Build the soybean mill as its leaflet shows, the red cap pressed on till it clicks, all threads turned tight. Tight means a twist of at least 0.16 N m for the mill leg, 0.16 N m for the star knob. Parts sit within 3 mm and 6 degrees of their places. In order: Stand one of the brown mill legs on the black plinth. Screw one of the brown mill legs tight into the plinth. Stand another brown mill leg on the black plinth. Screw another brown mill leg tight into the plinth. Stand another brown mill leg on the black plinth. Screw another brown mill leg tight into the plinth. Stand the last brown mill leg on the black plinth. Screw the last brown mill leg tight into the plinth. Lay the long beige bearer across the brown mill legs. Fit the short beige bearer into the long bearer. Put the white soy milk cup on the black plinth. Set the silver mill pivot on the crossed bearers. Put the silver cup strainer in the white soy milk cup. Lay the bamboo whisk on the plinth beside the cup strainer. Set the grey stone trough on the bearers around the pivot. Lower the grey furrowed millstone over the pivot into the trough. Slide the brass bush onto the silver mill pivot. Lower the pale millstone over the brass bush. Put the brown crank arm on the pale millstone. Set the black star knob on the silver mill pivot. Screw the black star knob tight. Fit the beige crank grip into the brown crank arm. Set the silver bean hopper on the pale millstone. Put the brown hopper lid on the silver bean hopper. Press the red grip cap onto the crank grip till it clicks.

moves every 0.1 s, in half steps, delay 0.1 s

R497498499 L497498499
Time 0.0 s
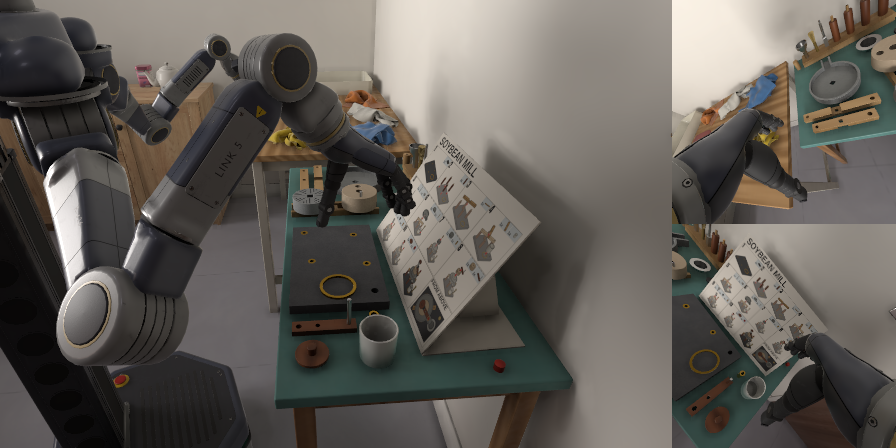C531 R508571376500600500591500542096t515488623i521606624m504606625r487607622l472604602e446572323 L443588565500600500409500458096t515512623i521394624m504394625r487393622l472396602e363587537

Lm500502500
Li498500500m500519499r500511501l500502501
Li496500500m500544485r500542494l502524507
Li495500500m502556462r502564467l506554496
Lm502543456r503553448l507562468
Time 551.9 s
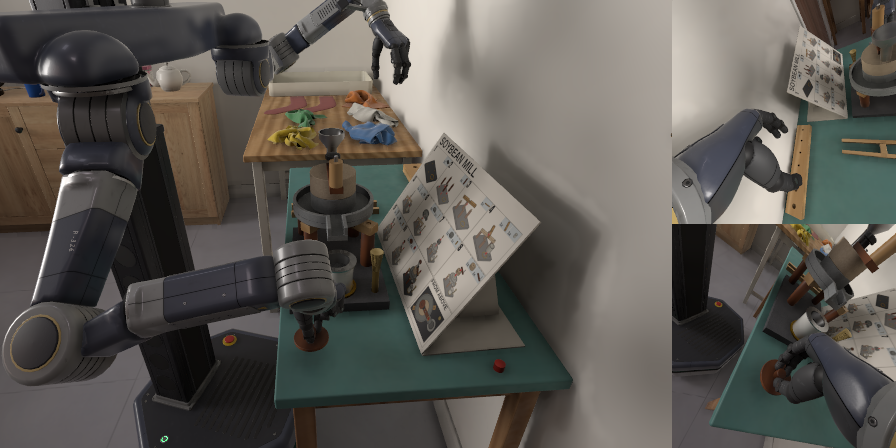C531 R489625370500600500509500600009t515535624i524560625m506558625r490540560l479541554e418592333 L534552529500600500438500578068t515495624i524412625m506412625r490460566l478461559e458542565

R503388531e545456469
R502388540e553450472
R503392551r499501499l500501499e562446477
R505398561503502501500e569444483
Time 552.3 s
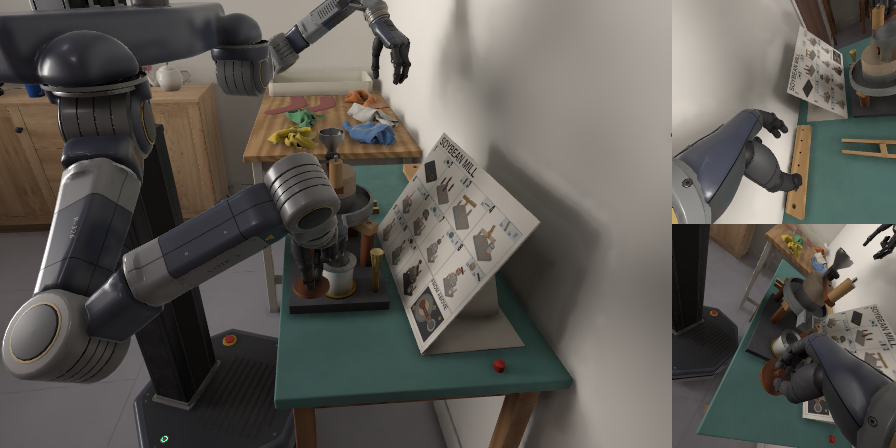C531 R490598377500600500509500600009t515535624i524560625m506558625r491541557l479541552e428582327 L534552528500600500438500578068t515495624i524412625m506412625r490460566l478461559e458542565

R505404570502504499500e574442489
R505410576500504500500r500501499e580436498
R506414583e586430508
R507416586502504499500e587428519
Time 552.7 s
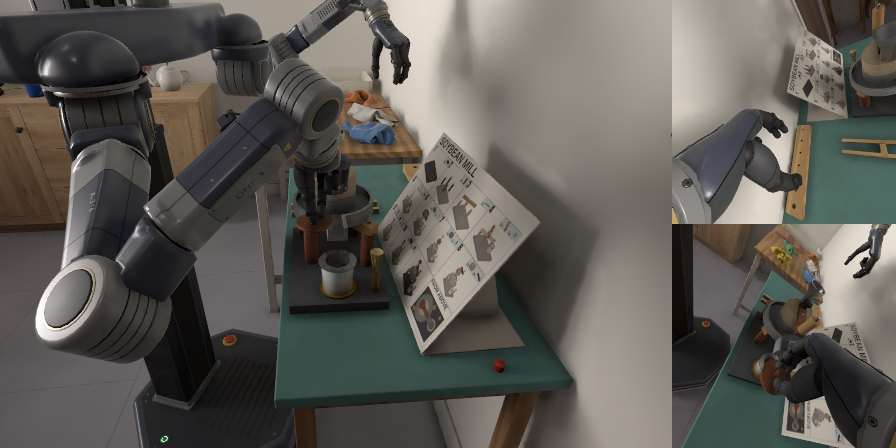C531 R491577392500600499511501599009t515536624i524560625m506558625r490542557l478542551e444568324 L534552528500600500438500578068t515495624i524412625m506412625r490460566l478461559e458542565

R507418586e585426528
R507418586503504501500e579422535
R507420586e575418546
R505420585502504499500e567418554 Le503500501
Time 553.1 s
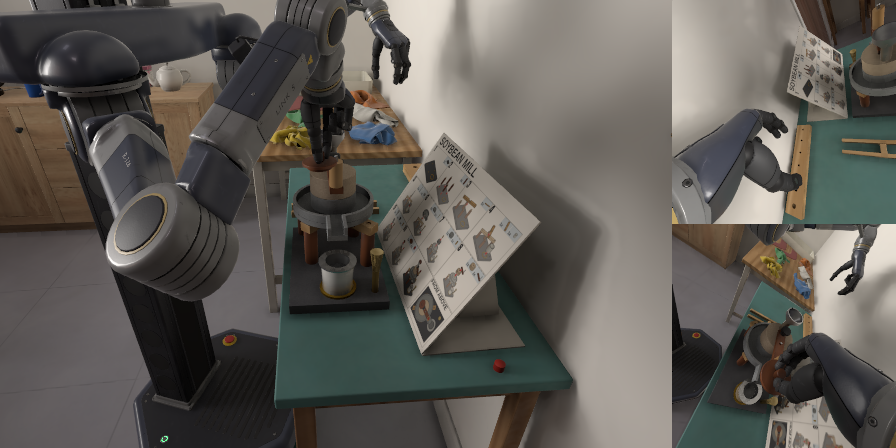C531 R493558411500600500514500599009t515536624i524560625m506558625r490542556l478542551e463551330 L534552529500600500438500578068t515495624i524412625m506412625r490460566l478461559e458542565

R505420585e559418559
R506418585500502500500
R506426589500504500500
R507436595
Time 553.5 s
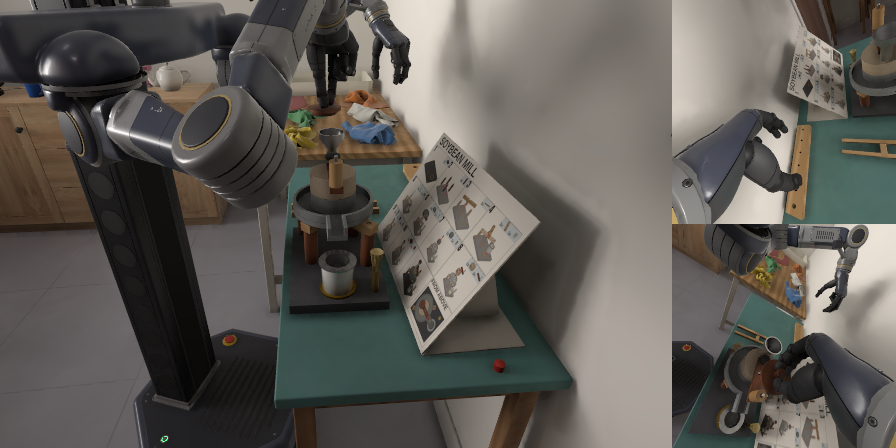C531 R495540430499600499516501599009t515535624i524560625m506558625r490542556l478542551e477532343 L534552529500600500438500578068t515495624i524412625m506412625r490460566l478461559e458542565

R506474593502504499500e531456571
R506530583e524492550
R503570557e519522529
R502584530502502499500
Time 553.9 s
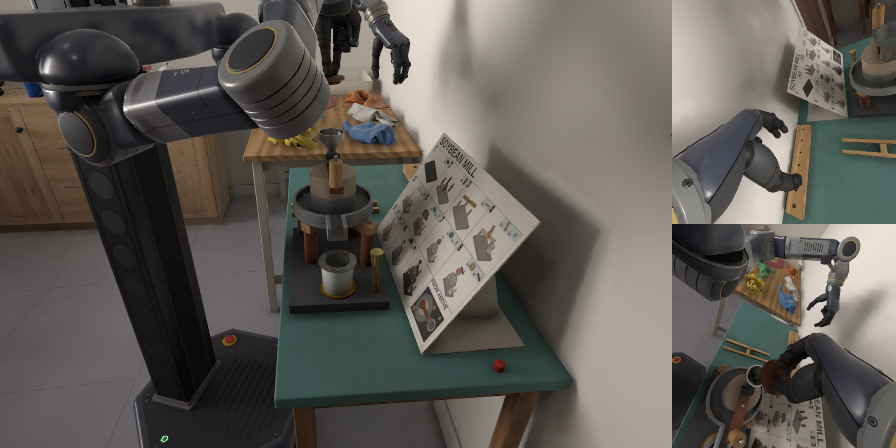C531 R497535451499600499519501598009t515536624i524560625m506558625r490542556l478542551e484523359 L534552529500600500438500578068t515495624i524412625m506412625r490460566l478461559e458542565

R500578511
R496564502
R496546500
R497530499t500515495i498491497r500501500
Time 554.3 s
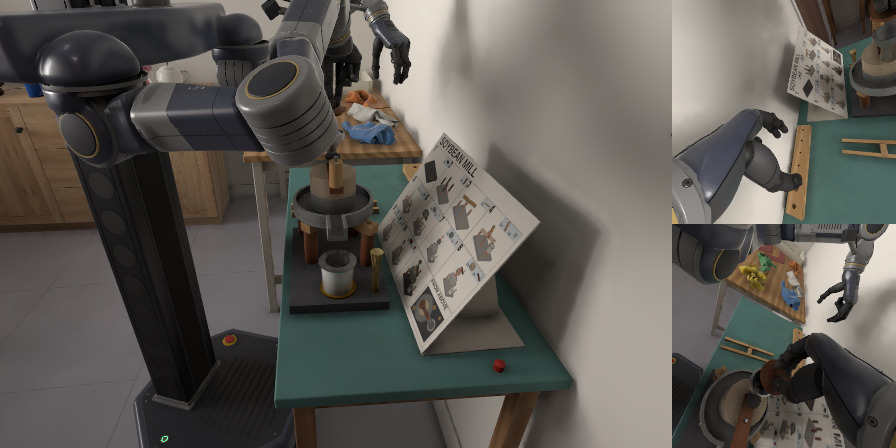C531 R497552456499600500519500598009t515536624i524560625m506558625r490542556l478542551e486531359 L534552528500600500438500578068t515495624i524412625m506412625r490460566l478461559e458542565

R497518499
R497510497
hold
hold
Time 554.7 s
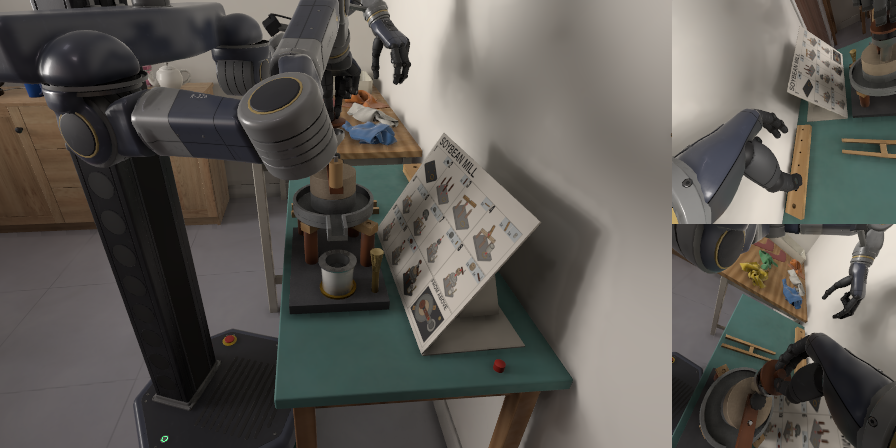C531 R497557456499600500519500598009t515535624i523560625m506558625r490543556l478542551e486534358 L534552529500600500438500578068t515495624i524412625m506412625r490460566l478461559e458542565

R497500499
hold
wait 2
R498506496499500503500e498498496
R498512495500500504500
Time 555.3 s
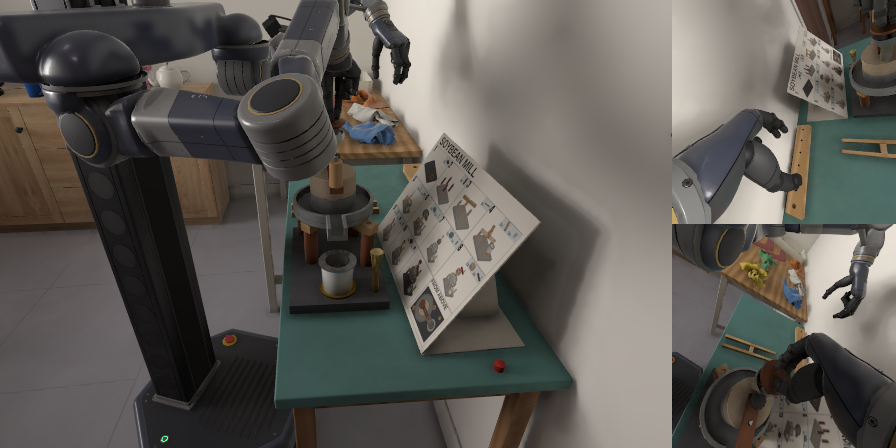C531 R497557456499600500519500598009t515535624i523560625m506558625r490543556l478542551e486534358 L534552529500600500438500578068t515495624i524412625m506412625r490460566l478461559e458542565

R498512496502500504500
R498508496501500502500
R499508498
R497510499
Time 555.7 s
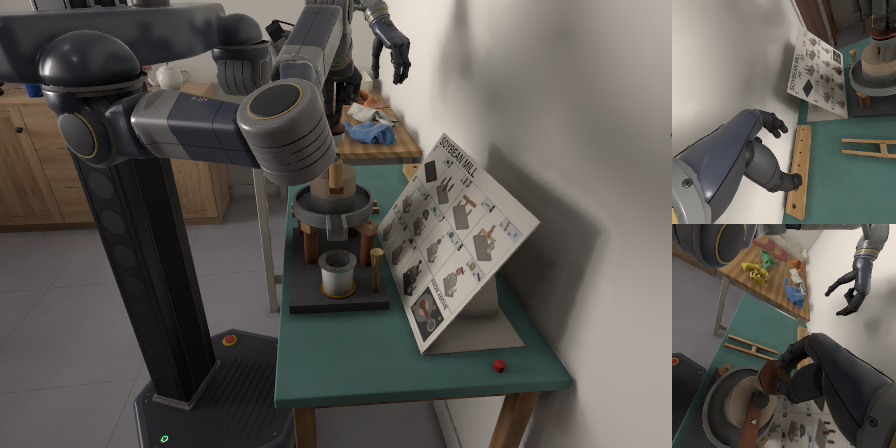C531 R497560455497600500519501598009t515535624i523560625m506558625r490543556l478542551e486536357 L534552529500600500438500578068t515495624i524412625m506412625r490460566l478461559e458542565

R496508500
hold
hold
hold
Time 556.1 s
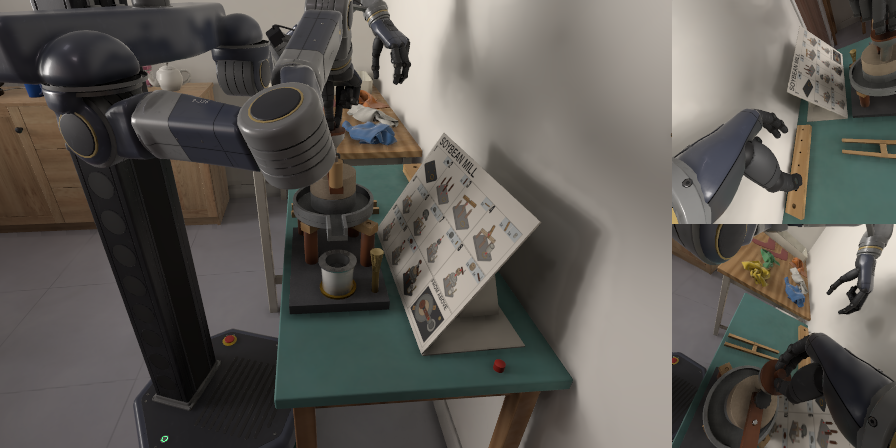C531 R497561456497600500519501598009t515535624i523560625m506558625r490543556l478542551e486537357 L534552529500600500438500578068t515495624i524412625m506412625r490460566l478461559e458542565

Rt500508498i499495499m500497499
Rt501500500i500499500m500499500
Rt500499500i500502500m500502500
Rt500498500i500503500m500503500
Rt500497500i500504500m500504500
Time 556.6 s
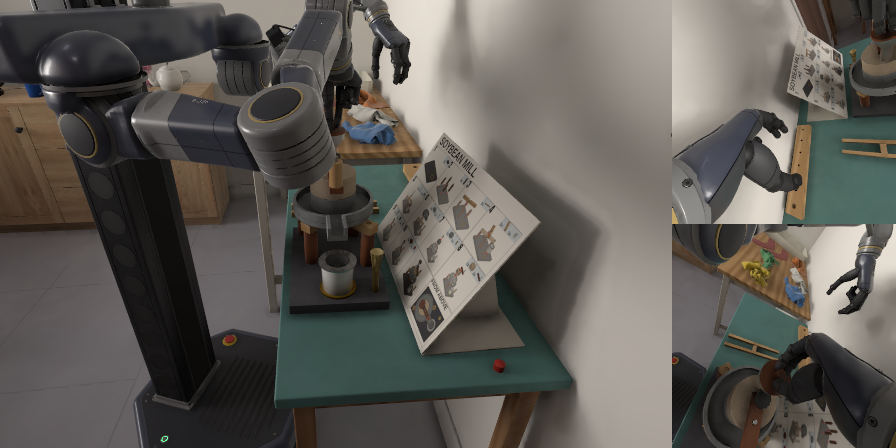C531 R497561456497600500519501598011t515533624i524561625m506559625r490543556l478542551e486537357 L534552529500600500438500578068t515495624i524412625m506412625r490460566l478461559e458542565

Rt500491500i500508500m500509500r500499502l500499501
Rr500498504l500499504
Ri500504500m500506500r500499503l500499503
R497498497500502500500i500501500r500499506l501499506
